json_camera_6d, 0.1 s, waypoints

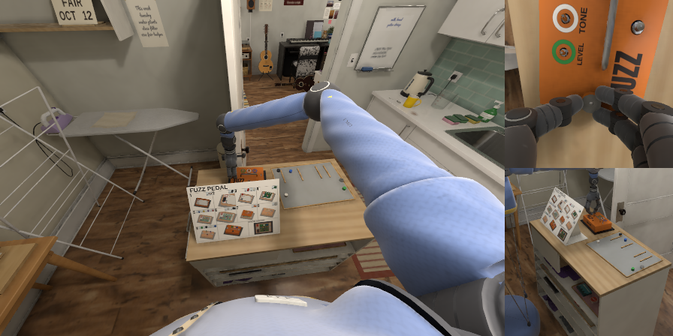R -121 33 1049, 1 69 73, 6 73 -68, 13, tips 0 -19 175, 15 17 177, -15 16 177. Base. Camera 868, 0 -68 -73
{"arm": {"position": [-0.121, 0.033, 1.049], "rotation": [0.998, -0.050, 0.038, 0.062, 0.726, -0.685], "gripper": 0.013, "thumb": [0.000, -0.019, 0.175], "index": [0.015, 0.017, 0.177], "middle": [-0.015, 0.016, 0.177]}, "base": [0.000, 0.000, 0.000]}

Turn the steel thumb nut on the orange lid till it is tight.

{"arm": {"position": [-0.121, 0.034, 1.049], "rotation": [0.997, -0.058, 0.047, 0.075, 0.727, -0.682], "gripper": 0.000, "thumb": [0.000, 0.002, 0.166], "index": [0.015, -0.004, 0.169], "middle": [-0.015, 0.001, 0.170]}, "base": [0.000, 0.000, -0.001]}
